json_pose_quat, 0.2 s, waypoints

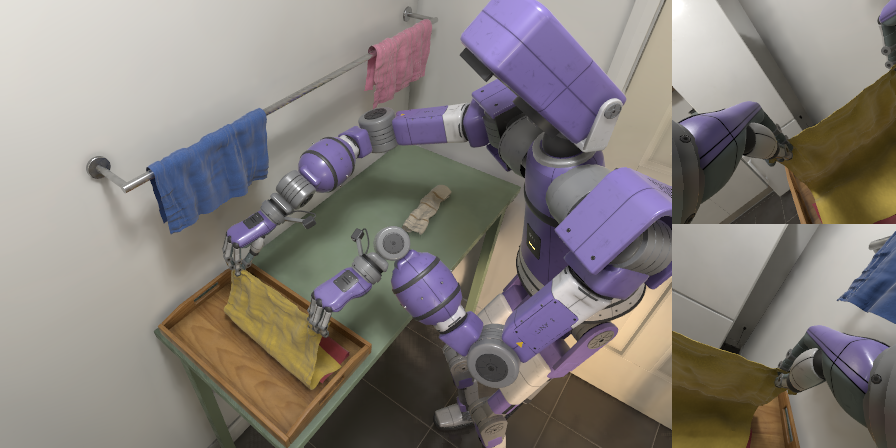R 673 -148 193, 36 16 -92, 86 33 40, 0, tips 15 41 125, 22 52 126, 4 49 127, -12 47 122. L 528 42 192, 38 13 -92, -82 -42 -40, 0, tips 16 -46 125, 22 -56 127, 3 -48 125, -12 -47 122. Base. Camera 598 593 972, -15 -72 -68, -97 22 -2
{"right": {"position": [0.673, -0.148, 0.193], "rotation": [0.107, 0.551, 0.809, 0.172], "gripper": 0.000, "thumb": [0.015, 0.041, 0.125], "index": [0.022, 0.052, 0.126], "middle": [0.004, 0.049, 0.127], "ring": [-0.012, 0.047, 0.122]}, "left": {"position": [0.528, 0.042, 0.192], "rotation": [0.158, -0.832, 0.515, -0.131], "gripper": 0.000, "thumb": [0.016, -0.046, 0.125], "index": [0.022, -0.056, 0.127], "middle": [0.003, -0.048, 0.125], "ring": [-0.012, -0.047, 0.122]}, "base": [0.000, 0.000, 0.000]}

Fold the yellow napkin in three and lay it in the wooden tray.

{"right": {"position": [0.662, -0.157, 0.182], "rotation": [0.095, 0.546, 0.817, 0.158], "thumb": [0.016, 0.058, 0.119], "index": [0.020, 0.041, 0.122], "middle": [0.005, 0.042, 0.123], "ring": [-0.012, 0.048, 0.122]}, "left": {"position": [0.518, 0.033, 0.182], "rotation": [0.144, -0.835, 0.517, -0.120], "thumb": [0.017, -0.063, 0.119], "index": [0.020, -0.043, 0.122], "middle": [0.005, -0.043, 0.123]}}
